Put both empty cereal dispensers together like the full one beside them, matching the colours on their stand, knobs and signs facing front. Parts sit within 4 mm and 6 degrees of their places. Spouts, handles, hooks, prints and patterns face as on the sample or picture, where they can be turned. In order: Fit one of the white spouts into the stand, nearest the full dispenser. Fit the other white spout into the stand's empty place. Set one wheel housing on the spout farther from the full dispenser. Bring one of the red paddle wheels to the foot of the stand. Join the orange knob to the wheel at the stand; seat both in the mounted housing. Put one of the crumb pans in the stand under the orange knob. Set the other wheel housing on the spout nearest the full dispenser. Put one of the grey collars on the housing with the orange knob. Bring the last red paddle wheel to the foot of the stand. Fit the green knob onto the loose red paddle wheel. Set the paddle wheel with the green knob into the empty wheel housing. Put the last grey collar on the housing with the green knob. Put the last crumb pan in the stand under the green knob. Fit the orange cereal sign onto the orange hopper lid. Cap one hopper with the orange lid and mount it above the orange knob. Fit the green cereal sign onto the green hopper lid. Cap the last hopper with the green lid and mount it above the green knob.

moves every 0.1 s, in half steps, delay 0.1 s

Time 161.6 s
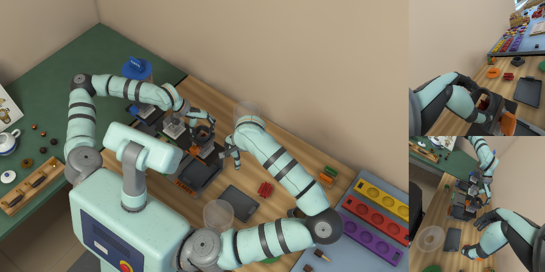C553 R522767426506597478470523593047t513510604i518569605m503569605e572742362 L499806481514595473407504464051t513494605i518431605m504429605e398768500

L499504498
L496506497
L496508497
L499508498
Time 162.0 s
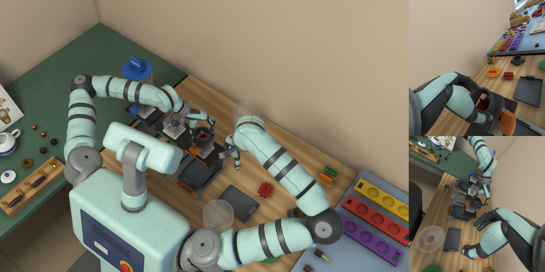C553 R522767426506597478470523593047t513510604i518569605m503569605e572742362 L499808481514595474407504464051t513494605i518431605m504429605e398769500

L499504498
L499500498
hold
hold
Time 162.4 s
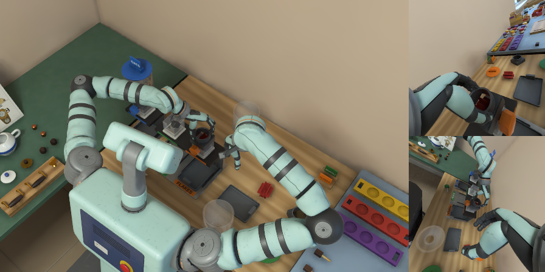C553 R522767426506597478470523593047t513510604i518569605m503569605e572742362 L499809481514595474407504464051t513494605i518431605m504429605e398770501

Lt501487499i500509499m499503500
Lt500496500i500503500m500501500
Lt500501500i500499500m500499500
Lt500501500i500499500
Lt500502500i500498500m500498500
Lt500502500i500498500m500497500
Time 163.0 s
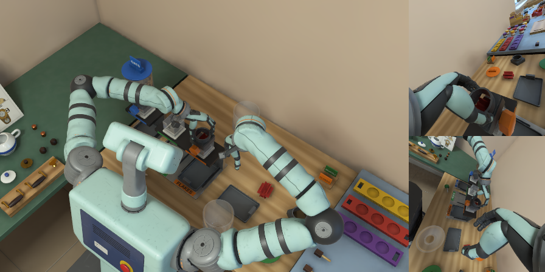C553 R522767426506597478470523593047t513510604i518569605m503569605e572742362 L499809481514595474407504464055t513496605i518429605m504428605e398770501

Lt500505500i500494500m500495500
Lt500503500i500494500
hold
hold
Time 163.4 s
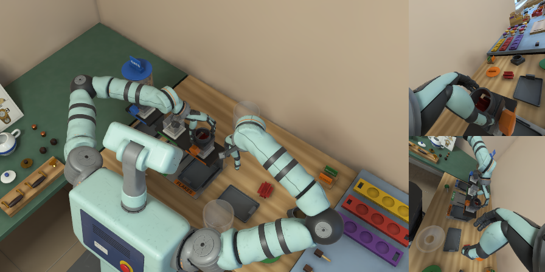C553 R522767426506597478470523593047t513510604i518569605m503569605e572742362 L499809481514595474407504464064t513499605i518423605m503423605e398770501

R502500499t500502500i500497500m500498500 L499494498
R519510511503494501500t500506500 L499478498
R537522524503490501500t500502500i500498500 L496462497500502500500t500498500i499503500m500503500
R549542531504486500500 L487458497502514504500t500496500i499506500m500505500
R554560536507480501500 L474460497501526506500t500496500m500505500
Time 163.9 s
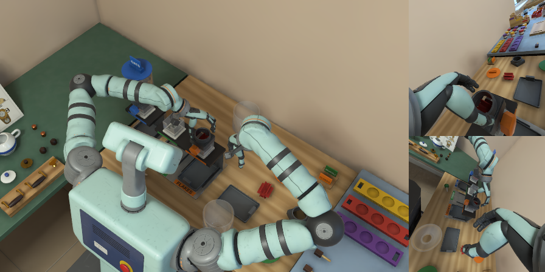C553 R529773431507598480463521591042t513513604i518567605m503567606e575748362 L497803481512596474405503468060t513498605i518425605m503425605e397766500

R554574536508478503500 L457464495502536508500t500496500i500505500m500505500
R550584538508476503500 L443470493504544512500t500496500i500504500
R544588534507476501500 L434480493504546512500t500496500
R540592531508476503500 L429492493505548511500t500499500i500501500
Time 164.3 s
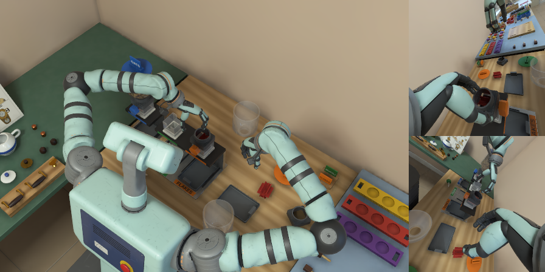C553 R540789439507599486449516584042t513512604i518567605m503567606e578762362 L487797480499597474400497495051t513494605i517430605m504430605e391764499

R538596530508474503500 L429506493508550512500t500495500i500504500m500502500
R534598528506474504500 L431516492508548512500t500499500i501500500m500501500
R530598525506476504500 L433524491508548512500t500496500i500503500m500502500
R529600526506476504500 L434532493510548511500t499500500i500498500m500499500
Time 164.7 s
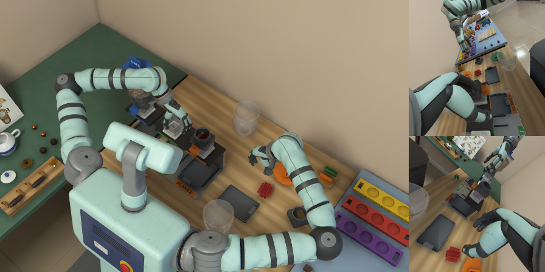C553 R548812446505600492433510573042t513512604i518567605m503567606e579778365 L472800479483597483405489530047t513491605i518432605m504431605e385765497

R526600525506474504500 L440538492511546508500m500499500
R525598523506474504500 L447542493510544506500t500501500m500499500
R523590520506478504500 L456540493508540507500
R520580517506480504500 L466534495507532505500
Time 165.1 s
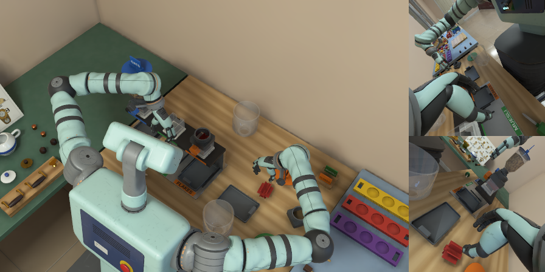C553 R554835452502600497419504559042t513512604i518567605m503567606e577794370 L459809478475597498422481560047t513490605i518431605m504431605e381768496

R517564516504484503500 L482520495505518502500
R513548513504488503500 L494504496503506501500
R507526505503492501500
hold
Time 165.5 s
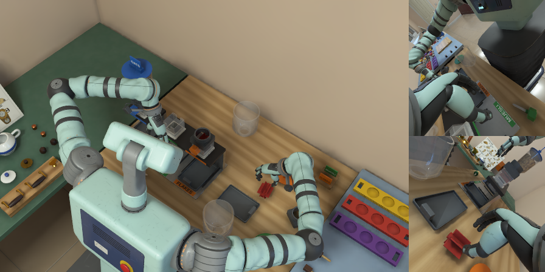C553 R558849456499600500413499549042t513512604i518567605m503567606e574801374 L456813478474596504430478568047t513491605i518431605m504431605e380768496

hold
hold
hold
hold
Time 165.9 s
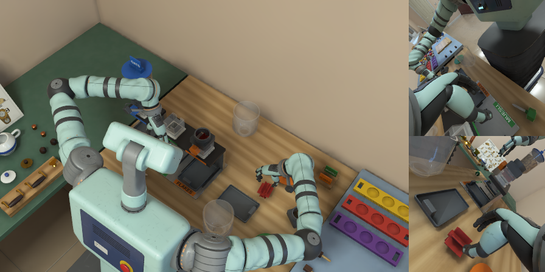C553 R558849456500600500413500549042t513512604i518567605m503567606e574801374 L456812478474596504430478568047t513491605i518431605m504431605e380768496

R500496500 L500498500
L500500500
hold
R499496498
hold
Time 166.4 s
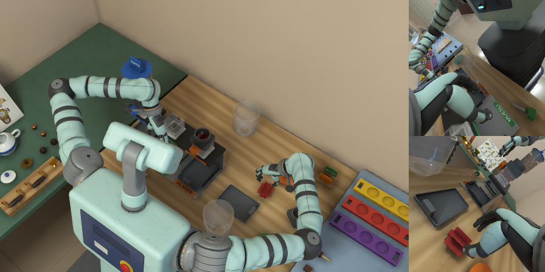C553 R558849456500600500413500549042t513512604i518567605m503567606e574801374 L456813478474596504430478568047t513491605i518431605m504431605e380769496

hold
R499520498
R499540498
R499540498
R499530498
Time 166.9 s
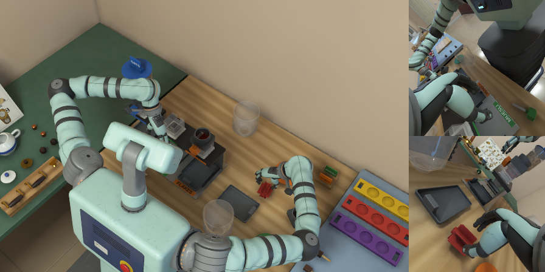C553 R558856456500600500413500549042t513512604i518567605m503567606e572805375 L456813478474596504430478568047t513491605i518431605m504431605e380769496

R496516497
R498504496
hold
Rt500502500i500497500m500497500
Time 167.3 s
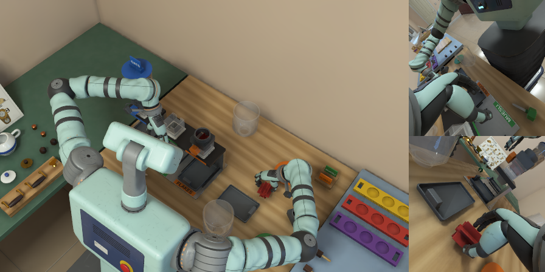C553 R558858456500600500413500549042t513512604i518567605m503567606e572806375 L456813478474596504430478568047t513491605i518431605m504431605e380769496

Rt500504500i500495500m500495500
Rt500504500i500495500m500495500
Rt500504500i500495500m500495500
Rt500504500i500495500m500494500
Rt500504500i500495500m500494500
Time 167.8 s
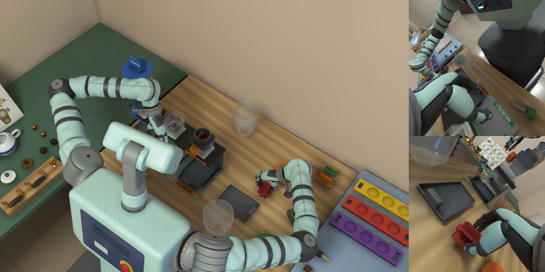C553 R558858456500600500413500549032t513517604i518561605m503561606e572806375 L456813478474596504430478568047t513491605i518431605m504431605e380769496

Rt500504500i500494500m500494500
Rt500504500i500494500m500494500
Rt500504500i500494500m500494500
Rt500504500i500494500m500494500
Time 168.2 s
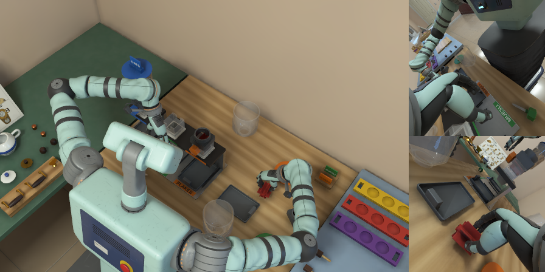C553 R558858456500600500413500549019t513522605i518553606m503552606e572806375 L456813478474596504430478568047t513491605i518431605m504431605e380769496

Rt500504500i500494500m500494500
Rt499500500
Rt500508498i499495498m500498498
Rt501516495i499491496m501497497
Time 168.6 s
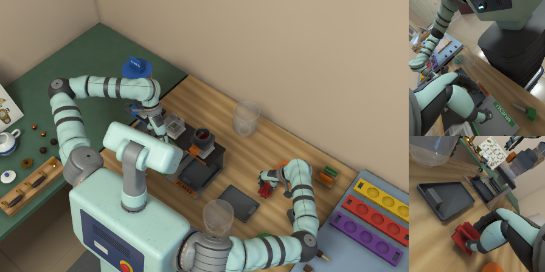C553 R558858456500600500413500549015t513521605i518549606m503548606e572806375 L456813478474596504430478568047t513491605i518431605m504431605e380769496

Rt502522492i499489494m501495496
Rt502520493i499489495
Ri499488495m500493497
hold
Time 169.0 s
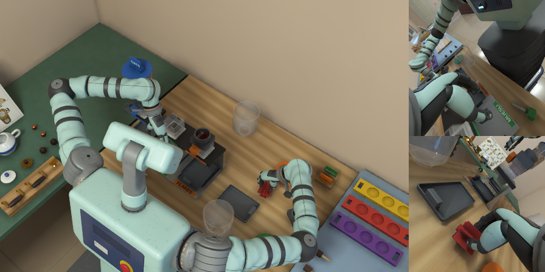C553 R558858456500600500413500549010t513526603i517549605m504549605e572806375 L456813478474596504430478568047t513491605i518431605m504431605e380769496

Ri500487495
R499492498500502500500
R499476498
R499458498500502500500
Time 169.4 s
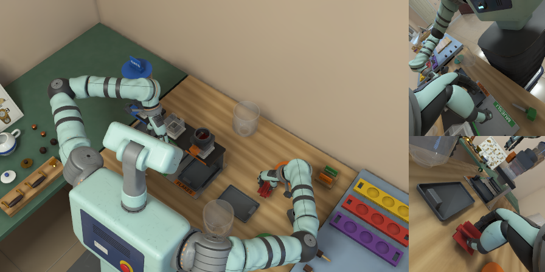C553 R558856456500600500413500550010t513526603i518549605m503549605e572805374 L456813478474596504430478568047t513491605i518431605m504431605e380769496

R497444499500506500500
R499438498500508500500
R499442498500508500500
R499452498500508500500
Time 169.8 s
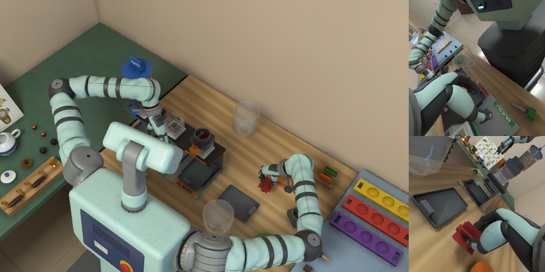C553 R558845456500600500416500554010t513526603i518549605m503549605e575799373 L456813478474596504430478568047t513491605i518431605m504431605e380769496

R499470498
R499488498
hold
hold
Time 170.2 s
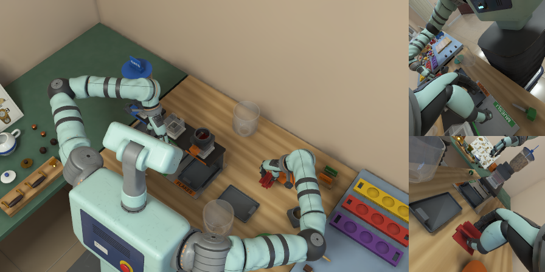C553 R558841456500600500417500556010t513526603i518549605m503549605e575797372 L456813478474596504430478568047t513491605i518431605m504431605e380769496

hold
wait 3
B497502500
B487510500
B475520500
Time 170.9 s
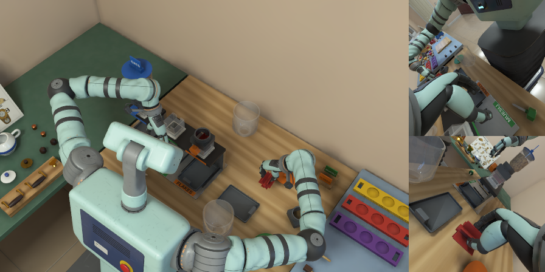C553 R556842455499600500417500556010t513526603i518549605m503549605e573797371 L455813477473596504430477568047t513491605i518431605m504431605e377769495

B465527500
B460530501
B462529501
B468525500
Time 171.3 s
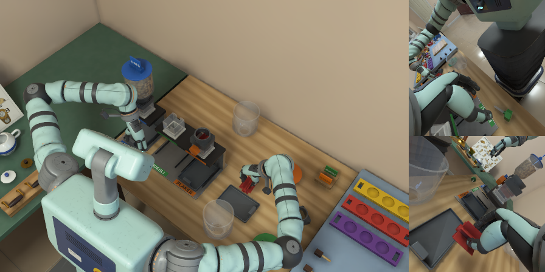C553 R532840448501600500417501556010t513526603i518549605m503549605e553797365 L429812470474597504430478568047t513491605i518431605m504431605e357768489

B479516500
hold
R509504500 L511498499
hold
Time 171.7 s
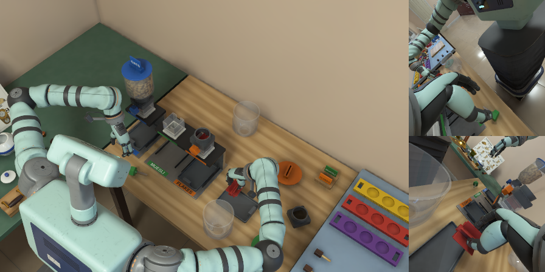C553 R529841447500600500417500556010t513526603i518549605m503549605e546798364 L427813469474596504430478568047t513491605i518431605m504431605e352769487

hold
hold
hold
hold
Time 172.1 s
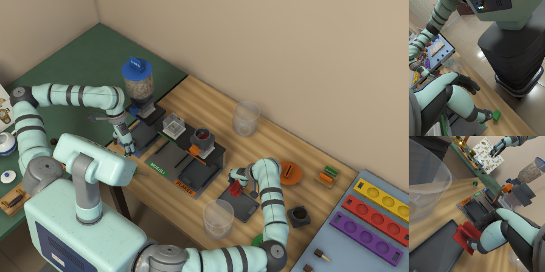C553 R528840447500600500417500556010t513526603i518549605m503549605e547797364 L426813469474596504430478568047t513491605i518431605m504431605e351769487

hold
hold
hold
hold
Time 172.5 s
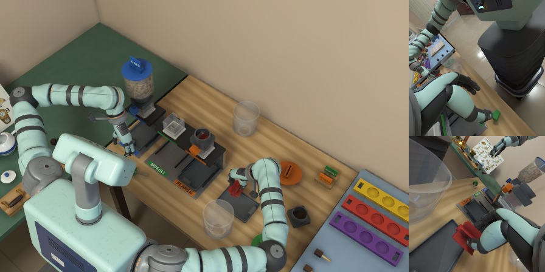C553 R529841447500600500417500556010t513526603i518549605m503549605e547797364 L427813469473596504430478568047t513491605i518431605m504431605e351769487

Lt500502500i500497501m500505499
Lt500509501i498492501m500520489
Lt500513500i496485500m501530473
Rt503517495 Lt500515499i496486499m502526466
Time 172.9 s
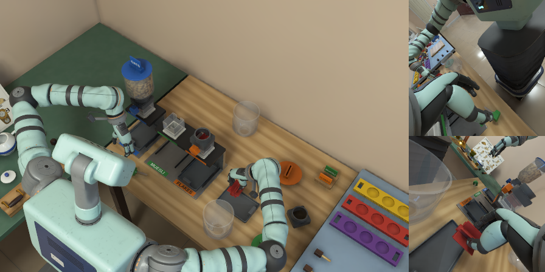C553 R529841447500600500417500556010t513526603i518549605m503549605e547797364 L427813469474596504430478568051t513500605i515419606m504456587e351769487

Lt500512498i497490498m501513472
Li499495498m501504483
hold
Lm500500496
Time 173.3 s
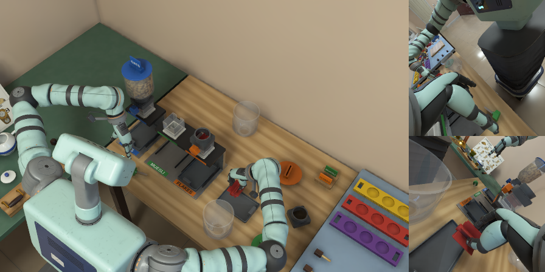C553 R529841447500600500417500556010t514526604i518549605m503549605e547797364 L427813469474596504430478568059t513510603i513414605m505464564e351769487

L499500498500504500500t500497501i499503501
L499514498504514500500t500491501i499508500
L498528496507528501500t500489501i500511500
L498536496510538502500t500488500i500510499
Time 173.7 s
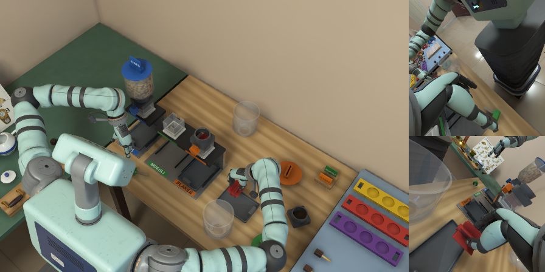C553 R529841447500600500417500556010t514526604i518549605m503549605e547797364 L427816469474596510438476575047t513502605i513423606m505463563e353771488

L498542496512542501500t500490500i500508500
L498546496513546500500t500496500i500505500
L497548495513548500500t500495500
L497548495513546498500t500499500
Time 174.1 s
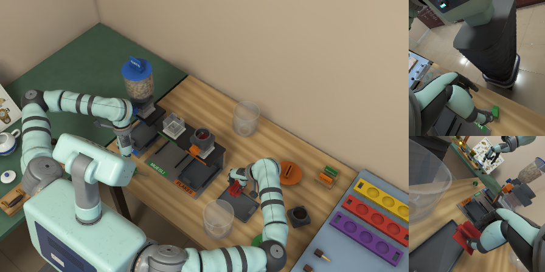C553 R529841447500600500417500556010t514526604i518549605m503549605e547797364 L427827469480594527467468589035t513494605i513430605m505463563e359778490

L496548496513546496500t500493500i500507500m500500498
L496546496513548496500t500498500i500501500m500500499
L496546497511548495500t500496500i500505500
L496546497511546495500t500501500i500497500m500500501
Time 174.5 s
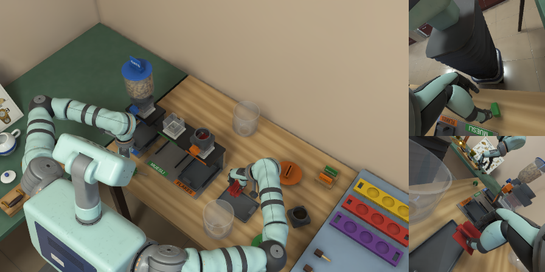C553 R529841447500600500417500556010t514526604i518549605m503549605e547797364 L427840469498591541504459591028t513489605i513434605m505463562e361786490

L496544496510542493500
Rt501517494i499486494 L495538498508538494500
L495530498506530495500
L497514499504516496500
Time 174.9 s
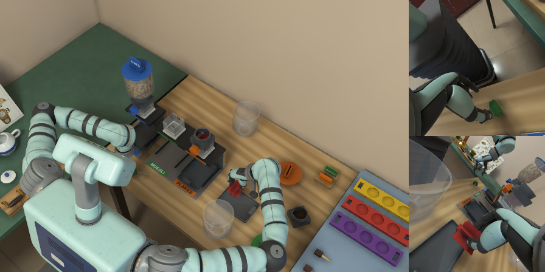C553 R529841447500600500417500556010t514526604i519549605m503549605e547797364 L426848469512589544524454585031t513491605i513431605m505463562e360793488

hold
hold
L503516510500504500500
L506536521500510500500
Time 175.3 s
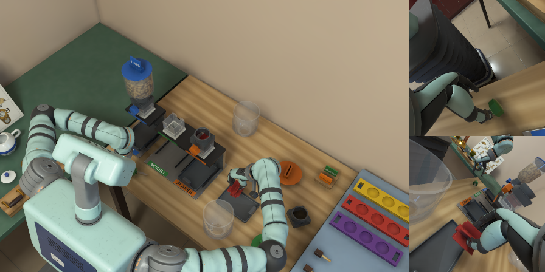C553 R529841447500600500417500556010t513526604i520549605m503549605e547797364 L427850470515588545527453584031t513491605i513431605m505463562e360795488

L508544525500514500500
L508546525500512500500
L505538520502508499500
L503526514
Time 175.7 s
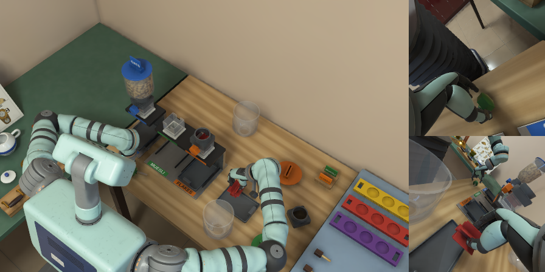C553 R529841447500600500417500556010t513526604i520549605m504549605e547797364 L429860476518588543534453582031t513491605i513431605m505463562e361802486

L501512506
hold
Lt500495500i500505500
hold
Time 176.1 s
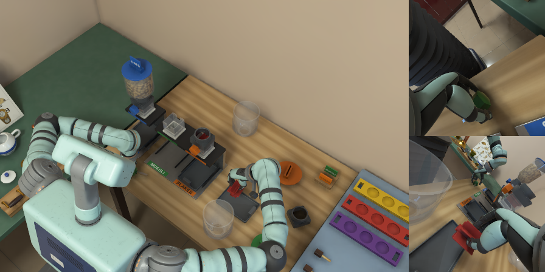C553 R529841447500600500417500556010t513526604i520549605m504549605e546797364 L429861476518588543534453581029t513490605i513434605m505463562e361803486

Lt500495500i500505500
Lt500495500i500504500
Lt500495500i500504500
Lt500495500i500504500
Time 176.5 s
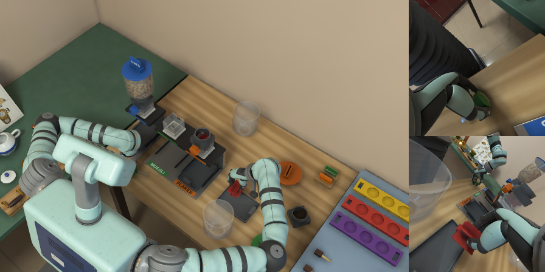C553 R529841447500600500417500556010t513526604i520549605m504549605e547797364 L429862477519588543534453581021t513484605i513439605m505463562e361803486

Lt500497499
Lt500489498i501510498m500500498
Lt501482495i502517495m500500497
Lt502480495i503520494
Lt502479495i503521494m500500497
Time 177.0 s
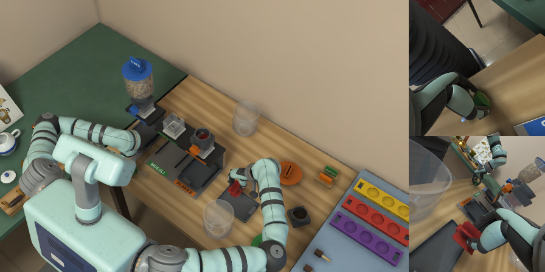C553 R529841447500600500417500556010t513526604i520549605m504549605e547797364 L429862477519588543534453581018t513482604i513440605m505463560e361803486

hold
Rt503517494i497486494 Lm500500497
Lt502479494
hold
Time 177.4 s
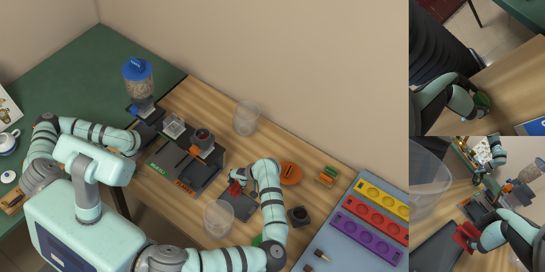C553 R529841447500600500417500556010t514527604i518549605m503549605e547797364 L429862477519588543534453581018t513482605i514441605m505463557e361803486

L499490498500496500500m500500498
L500476496500488500500
L502472495500478500500
L505480491499464498500m500500498
